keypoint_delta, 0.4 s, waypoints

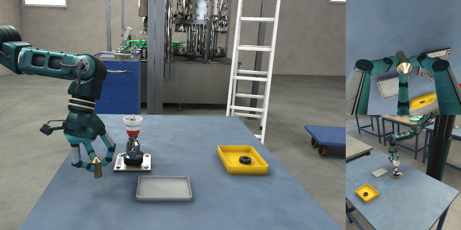R -188 345 707, 16 95 28, 46 -32 83, 22, tips 0 -19 151, 17 10 151, -16 9 151. Base. Camera 416, 1 28 96, 100 -3 0

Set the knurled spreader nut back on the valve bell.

R532424516487492533450499514t500517491i478487486m522487486 B500500500
